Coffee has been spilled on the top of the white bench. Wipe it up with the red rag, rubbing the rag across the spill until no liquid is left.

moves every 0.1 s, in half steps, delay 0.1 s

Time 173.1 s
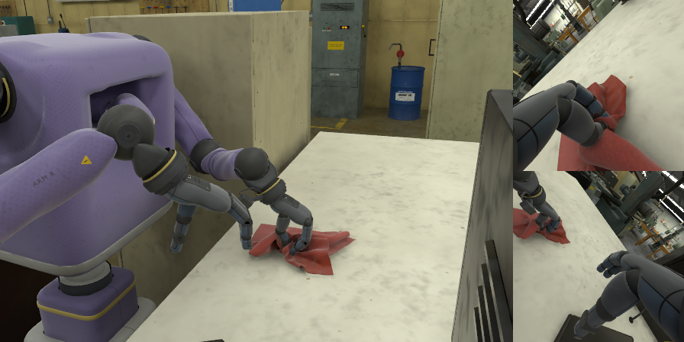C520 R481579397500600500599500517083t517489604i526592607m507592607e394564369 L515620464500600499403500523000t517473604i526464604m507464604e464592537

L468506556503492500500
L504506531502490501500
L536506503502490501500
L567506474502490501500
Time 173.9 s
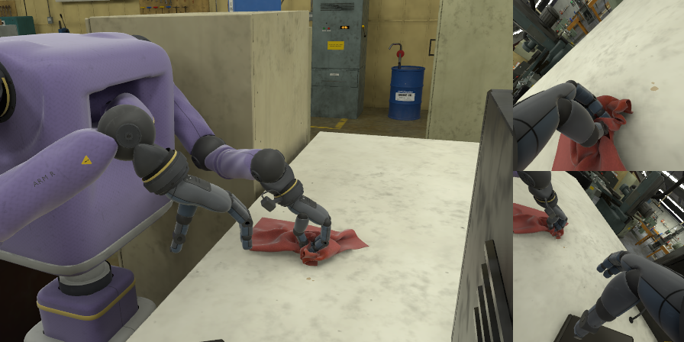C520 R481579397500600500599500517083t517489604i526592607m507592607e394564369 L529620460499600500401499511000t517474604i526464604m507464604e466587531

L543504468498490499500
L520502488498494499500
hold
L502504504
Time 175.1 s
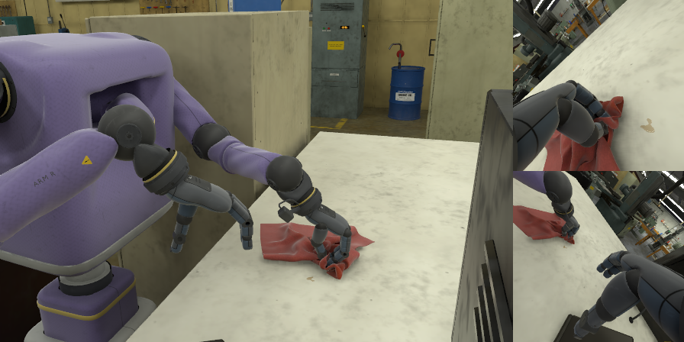C520 R481579397500600500599500517083t517489604i526592607m507592607e394564369 L533620448500600500401500516000t517473604i526464604m507464604e469576518

L441506436500536500500
L439506439500536500500
L439506452499538502500
L439506467499538502500
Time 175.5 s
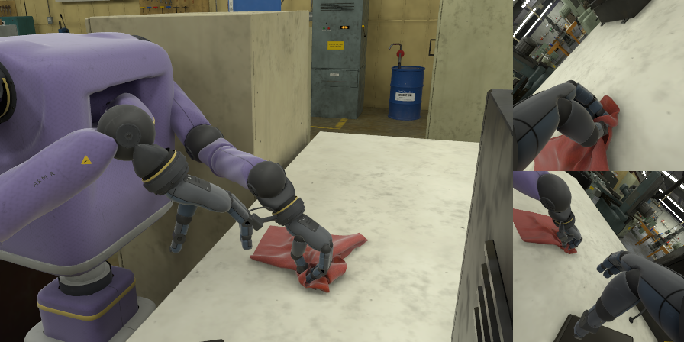C520 R481579397500600500599500517083t517489604i526592607m507592607e394564369 L521620434500600500409500541000t517473604i526464604m507464604e466575513

L449506493499536502500
L464506517500536503500
L492506529500530503500
L522506527500520500500
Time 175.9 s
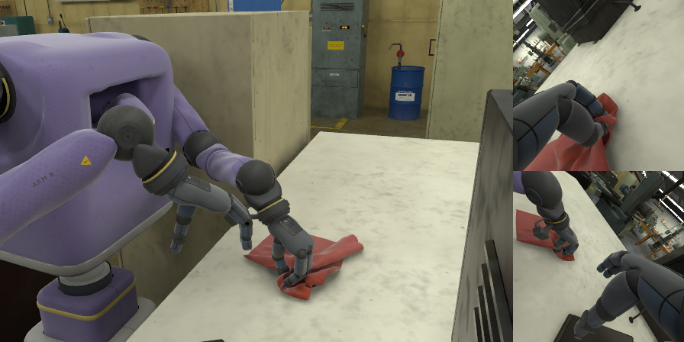C520 R481579397500600500599500517083t517489604i526592607m507592607e394564369 L513620433500600500423500564000t517473604i526464604m507464604e464581517

L546506513500510500500
L560506499
L555506495
L543504504
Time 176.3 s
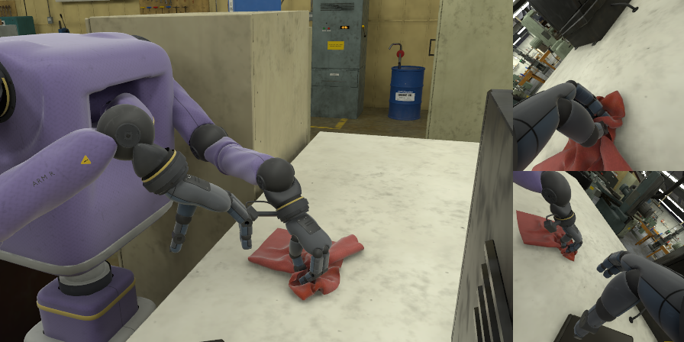C520 R481579397500600500599500517083t517489604i526592607m507592607e394564369 L522620433500600500428500569000t517474604i526464604m507464604e468576516

L521506519
L498506532500498500500
L471506540500492500500
L451506543500486500500
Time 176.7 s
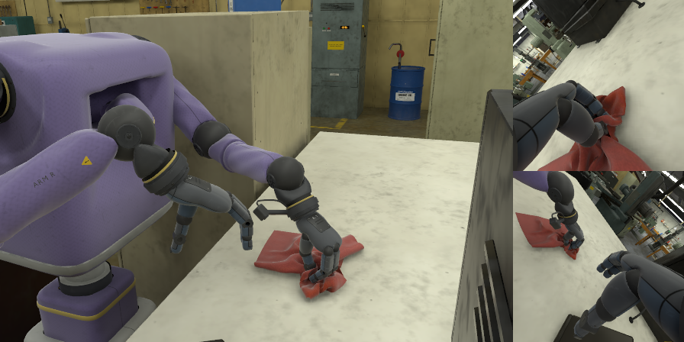C520 R481579397500600500599500517083t517489604i526592607m507592607e394564369 L525620436500600500427500568000t517473604i526464604m507464604e470574516

L448506543502482501500
L459506539502480501500
L490508533502480501500
L520508523502482501500
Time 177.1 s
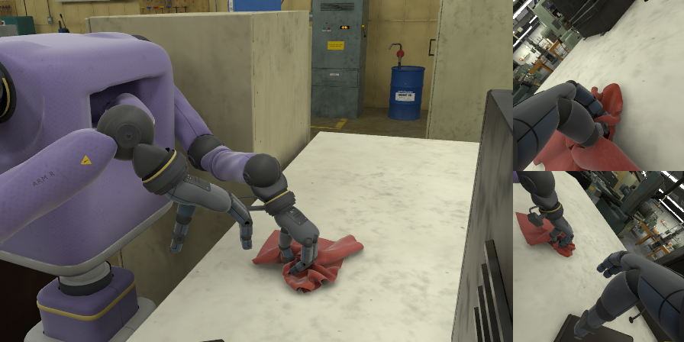C520 R481579397500600500599500517083t517489604i526592607m507592607e394564369 L517620443500600499419500558000t517473604i526464604m507464604e465585525

L548508510502480501500
L565506498500480500500
L562506498500480500500
L552506505501482498500
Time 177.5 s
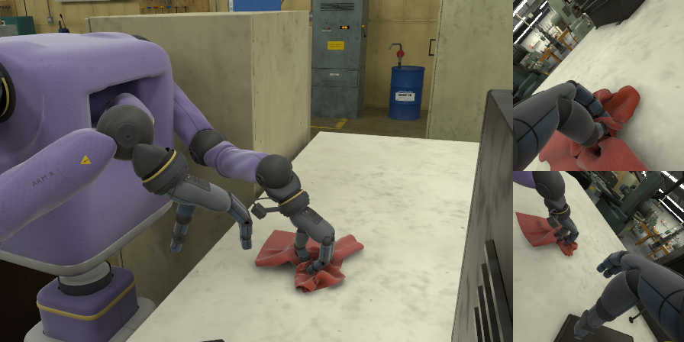C520 R481579397500600500599500517083t517489604i526592607m507592607e394564369 L527620443499600500412499547000t517473604i526464604m507464604e467581521

L531506509501488498500
hold
hold
hold
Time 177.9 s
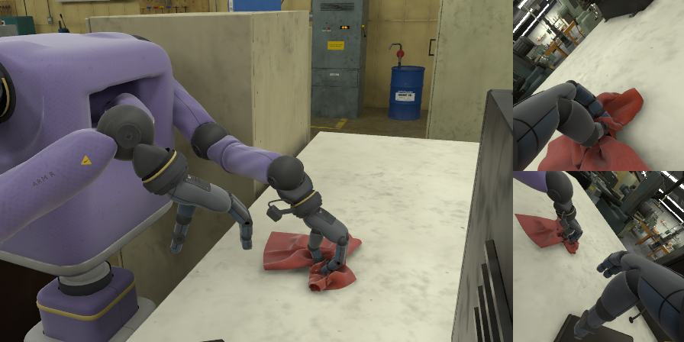C520 R481579397500600500599500517083t517489604i526592607m507592607e394564369 L531620443499600500409499541000t517473604i526464604m507464604e469575517

hold
L511494524500492500500e510502516
L520480542500484500500e524500531
L530468562500478500500e534494547
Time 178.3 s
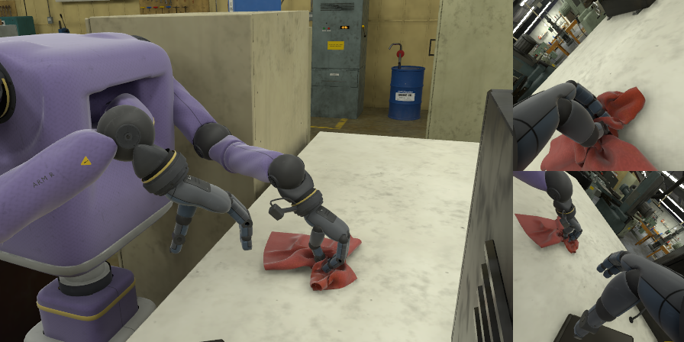C520 R481579397500600500599500517083t517489604i526592607m507592607e394564369 L533619446499600500407499537000t517473604i526464604m507464604e470576518

L537462575500474500500e541488555
L541472584500472500500e533492552
L543482585500472500500e521498545
L544488586500470500500e516498538
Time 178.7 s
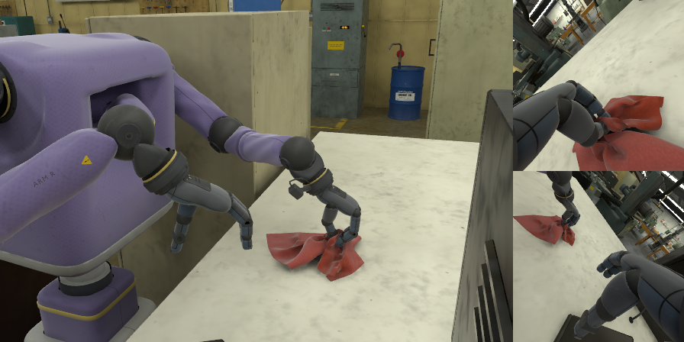C520 R481579397500600500599500517083t517489604i526592607m507592607e394564368 L542613461499600500402499518000t517473604i526464604m507464604e478575530

L544494586501470498500
L544496586501470498500
L544496586501470498500
L544496586500472500500
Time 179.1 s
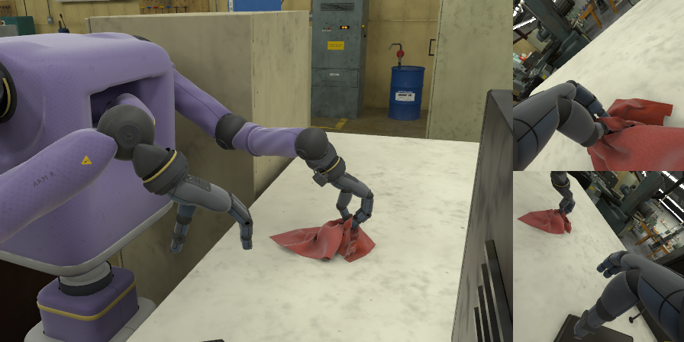C520 R481579397500600500599500517083t517489604i526592607m507592607e394564368 L552612480500600500400500496000t517473604i526464604m507464604e481575538

L544498586500472500500
L545502584500470497500
L544506583500470497500
L540514578500472500500
